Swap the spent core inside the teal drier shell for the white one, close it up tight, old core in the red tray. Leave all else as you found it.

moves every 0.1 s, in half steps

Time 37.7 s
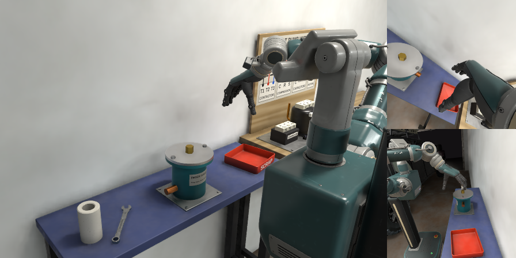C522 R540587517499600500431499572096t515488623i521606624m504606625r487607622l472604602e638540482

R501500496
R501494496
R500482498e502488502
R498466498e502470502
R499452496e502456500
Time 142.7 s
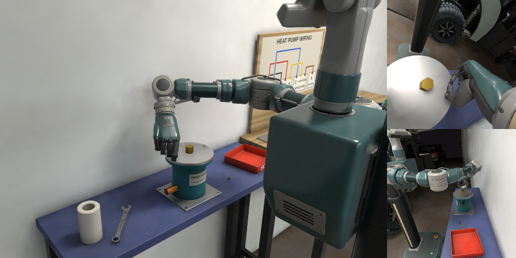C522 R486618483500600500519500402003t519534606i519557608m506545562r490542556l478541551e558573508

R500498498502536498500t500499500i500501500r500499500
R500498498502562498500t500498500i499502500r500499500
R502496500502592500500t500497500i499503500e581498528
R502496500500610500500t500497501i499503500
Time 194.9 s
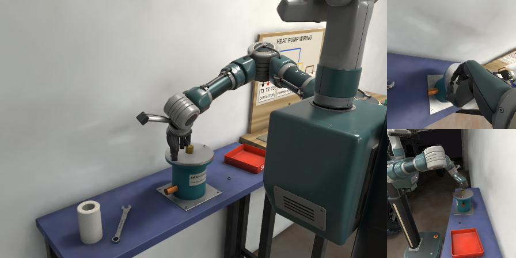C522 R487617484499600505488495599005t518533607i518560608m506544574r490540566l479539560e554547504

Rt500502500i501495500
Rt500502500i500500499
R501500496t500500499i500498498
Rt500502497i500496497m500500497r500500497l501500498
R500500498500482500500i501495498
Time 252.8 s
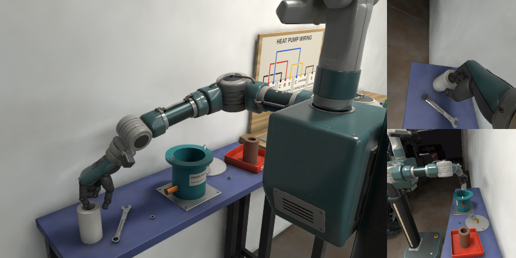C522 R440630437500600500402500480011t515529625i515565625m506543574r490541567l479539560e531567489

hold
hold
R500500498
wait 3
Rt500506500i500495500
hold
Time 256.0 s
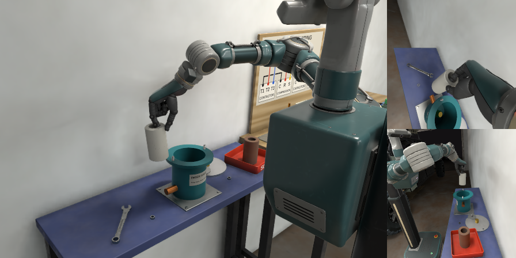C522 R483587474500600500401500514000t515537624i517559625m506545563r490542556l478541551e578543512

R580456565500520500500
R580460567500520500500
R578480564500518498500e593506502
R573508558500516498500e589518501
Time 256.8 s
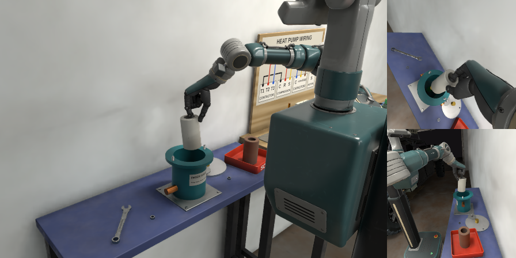C522 R504588493500600500405500530000t515537624i517559625m506545563r490542556l478541551e606548514

hold
hold
hold
hold
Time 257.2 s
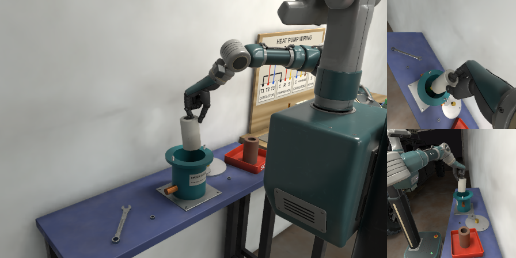C522 R504589493500600500405500530000t515537624i517559625m506545563r490542556l478541551e606548514

hold
hold
hold
hold
R499498496
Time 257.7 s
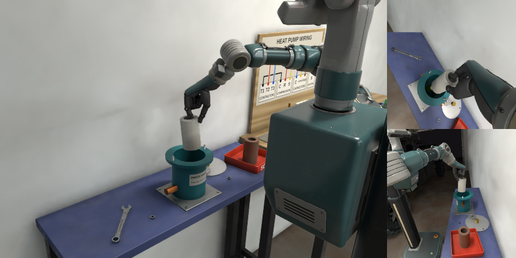C522 R504588493500600500405500530000t515537624i517559625m506545563r490542556l478541551e606548514

hold
hold
hold
R496518499t504515494
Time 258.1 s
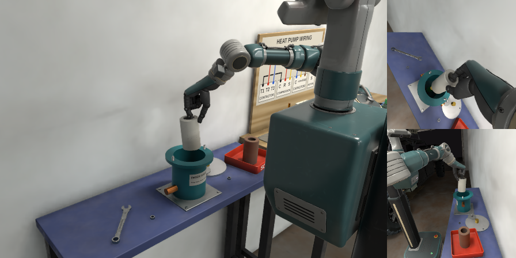C522 R504589493500600500405500530000t515537624i517559625m506545563r490542556l478541551e606548514

R492538501502502500500
R490558503
R492562501
R496568499
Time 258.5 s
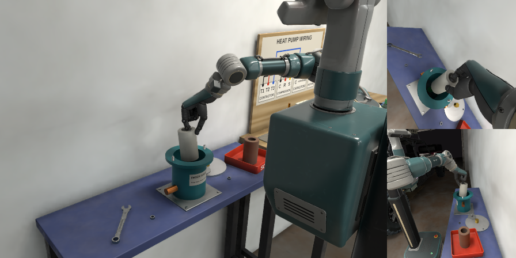C522 R502600494500600500405500531000t517537624i517558625m506545563r490542556l478541551e604552515

R500564498t501515495e503526504
R500556498e500518502
R501544496
R501540494
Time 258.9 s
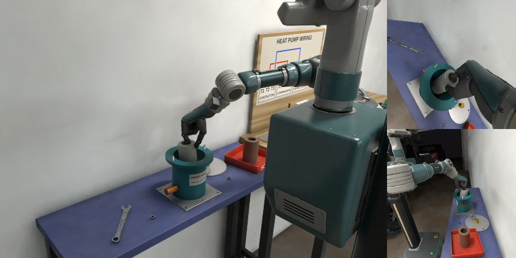C522 R502611494500600500405500531000t517537624i517558625m506545563r490542556l478541551e603556515

R505540495498500498500
R507544495499500494500
R505546495499500492500
R505544495499500492500
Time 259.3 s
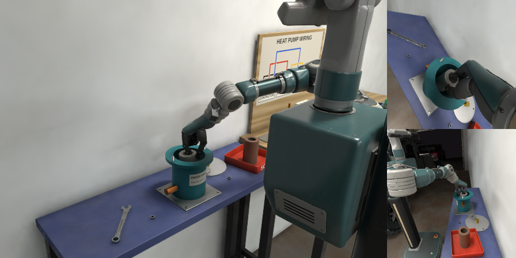C522 R503620494504600499405504531000t517537624i517558625m506545563r490542556l478541551e602560516

R505540495497500494500
R505524495
hold
hold
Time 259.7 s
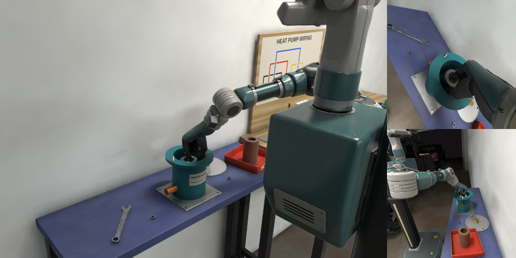C522 R503625493506600498405506531000t517536624i517558625m506545563r490542556l478541551e601562516

hold
hold
R500500498
R500506498
R500510498
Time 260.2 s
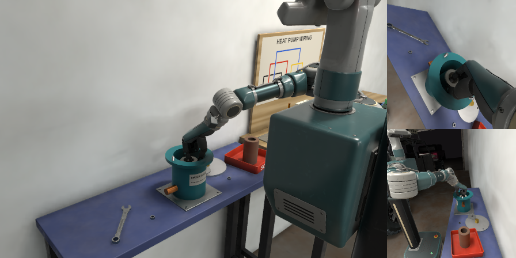C522 R503626493506600498405506531000t517536624i517558625m506545563r490542556l478541551e601563516

R501510496
R501510496t500517494
R500498498
hold
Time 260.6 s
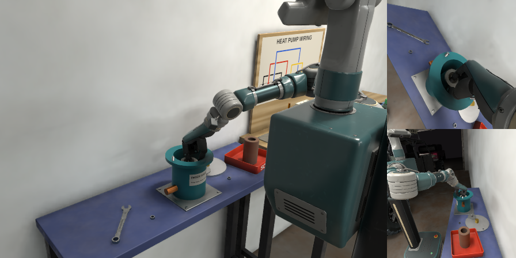C522 R504626493506600498405506531000t516536624i517557625m506545563r490542556l478541551e601563516

hold
hold
hold
hold
R499498496499500494500t501515495i501487495
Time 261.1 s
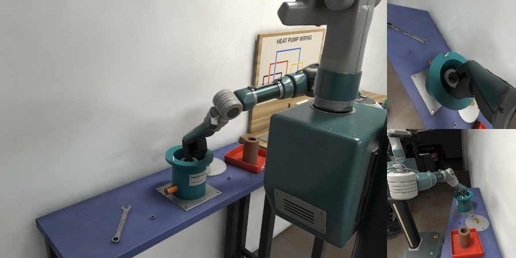C522 R504626493506600498405507531000t516536624i517557625m506545563r490542556l478541551e601563516

R497498496497498490500t501506498i501494498
R497498496496498487500t500499500i501500500
R498498498496500485500t500499500i500501500
R498496498498500488500t500499500i500502500
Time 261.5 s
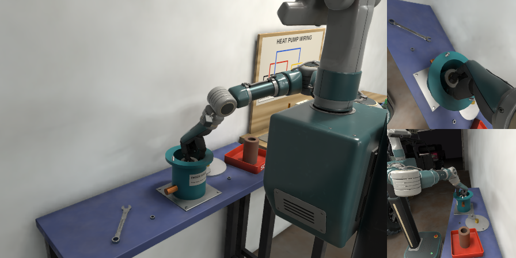C522 R503626493516599495406516530004t516533625i516559625m506545563r490542556l478541551e597562516

R498494498497500492500t500499500i500502500
R501490496
R501482496500500500500
R501472496503500506500t500499500m500500502r500499501l500499501
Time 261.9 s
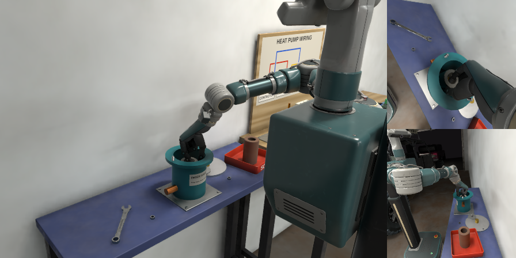C522 R503623493517598494406518530005t516533625i517561625m506545563r490542556l478541551e596560516

R500462498506500515500
R498450498509500523500i499500500r500499504l501498503
R498444500509500527500i499501500m500498505l501499505
R496452498505500521500m500499504l500499504
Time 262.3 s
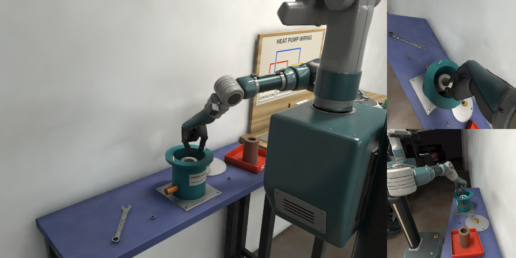C522 R503614493502600500405502531006t516532625i516561625m506543567r490541560l479539555e602559516

R498464498t499500500m500498505r500499505e513486496
R499480496m500499504r500499505l500500502
hold
Rm500500502r500500502l501500502
R500500498m500501502
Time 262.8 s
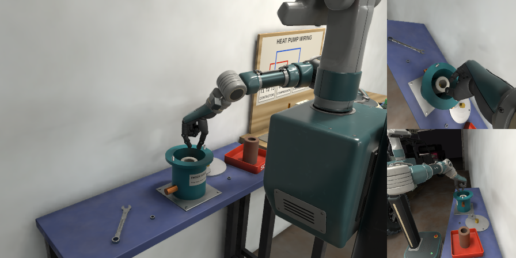C522 R503610493500600500405500531006t515532625i516562625m506542572r490540566l479539558e604557515

Rl500500502
Rm500501502l500500501
Ri500501500
Rt500495501i500507502m499500505
Rt500482502i499521503m499504521
Rt500468501i502532501m498525542
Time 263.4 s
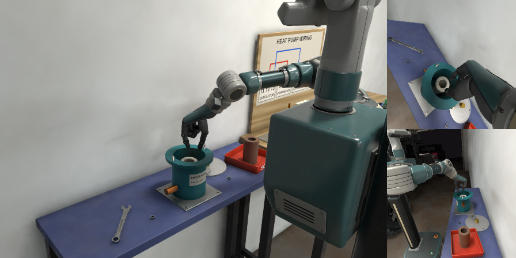C522 R502610493500600500405500531017t515525626i515572628m506543582r490540566l479539559e604557515

Rt500464497i505533497m498548542
Rt500474496i506522496m500556526
Ri506511497m502535507
Rm502518501
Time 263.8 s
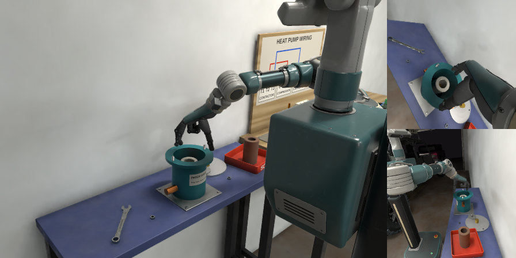C522 R502610493500600500405500531096t515489623i522605625m505600625r490540566l479539559e604557515

Ri502501500
hold
hold
R501488506t500508502i500497501m500497500
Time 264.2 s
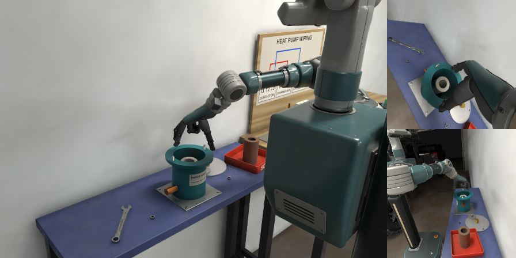C522 R503610493500600500405500530096t515488623i524605624m506606626r490540566l479539559e604557515

R504480515502498500500t500513501i500491501m500491499
R509476527502494500500t500515501i500487501m500489500
R511482538500490500500t500511500i500489500m500489500
R514488552500488500500t500511500i500490500m500488500
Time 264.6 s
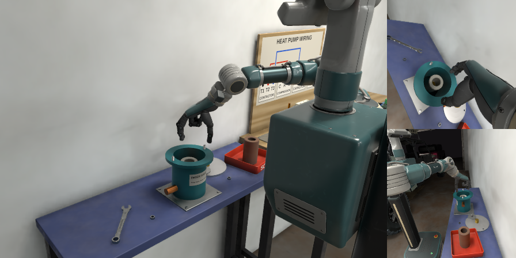C522 R504606500500600500403500526072t515505625i523591626m506593625r490540566l479539559e608557515

R516494561500486500500t500512500i500489500m500488500
R518498567500484500500t500512500i500490500m500488500
R519502571502484500500t500510500i500490500m500488500
R519514569502486500500t500509500i500488500m500488500
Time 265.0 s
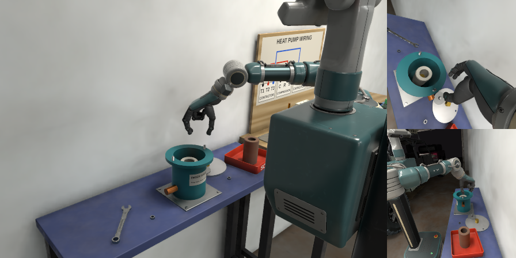C522 R507606514500600500401500515043t515519625i523577626m506577626r490540566l479539559e614559514

R518528563500486500500t500505500
R516542550500488500500t501504499i500497499m500497499r500500499e508518499
R513552540502490500500t500501500i500497500m500498500r499500500e508518499
R509564525502494500500i500499500m500499500e502518500
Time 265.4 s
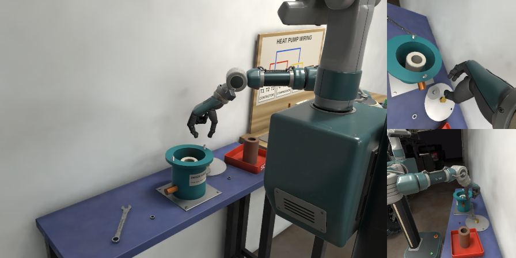C522 R510615524500600500400500507032t515523624i523570626m506571625r490540566l479539559e616562514

R505572511t500506499i500496499m500497499r500500499l500500499
R502574500500498500500t500502500i500498500m500498500r501500500l501500500
R502572498t500504499i500498500m500498500
R502566498t501509498i500495499m500496499r500501498l500500498
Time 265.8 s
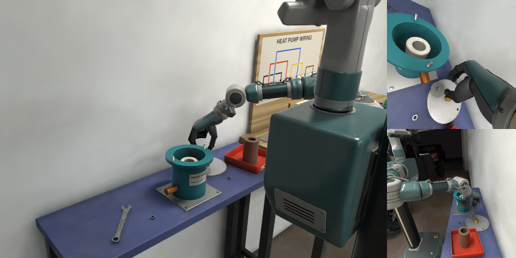C522 R510630526500600500400500506025t515528624i523567625m506568625r491540566l479539559e615567514

R501560496t500501500i500499500m501500500r499500500l500500501
R501548494t500504499i500498499m500498499r500500499l500500499
R501536496t499495501i500503501m500501501r500500502l500500501
R500518498r500500501
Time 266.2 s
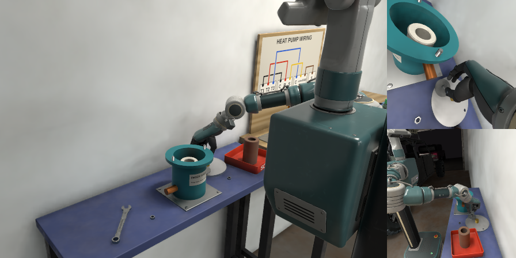C522 R510639526500600500400500506022t515529623i523566625m506567625r490540565l479539559e614571514

hold
hold
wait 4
R501510496
R501522494
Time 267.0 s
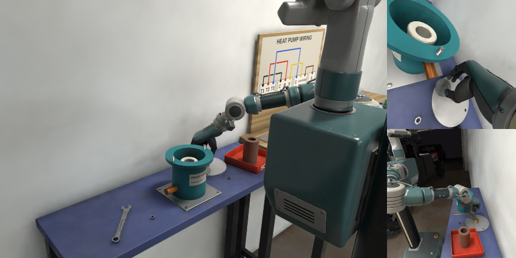C522 R510640526500600500400500506026t515527624i523567626m506568625r490540566l478539559e614571514

R501530494e494506501
R501528494
R502518496
hold
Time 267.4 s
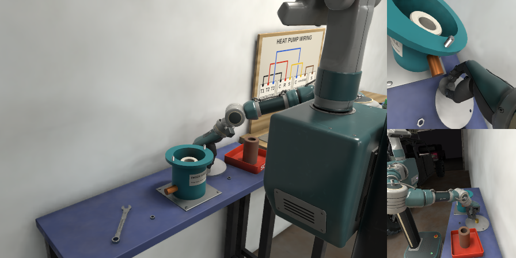C522 R511646525500600500400500506026t515527624i523568626m506568625r490540566l478539559e613573514

hold
hold
hold
Rt500504500i500494500m500495500
hold
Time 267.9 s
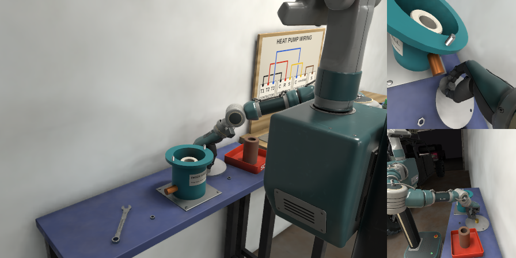C522 R511646525500600500400500506021t515529624i523564626m506565625r490540566l478539559e613573514

Rt500504501i500494500m500495500
Rt500503501i500494500m500495500
Rt500504500i500494500m500495500
Rt500506500i500494500m500495500
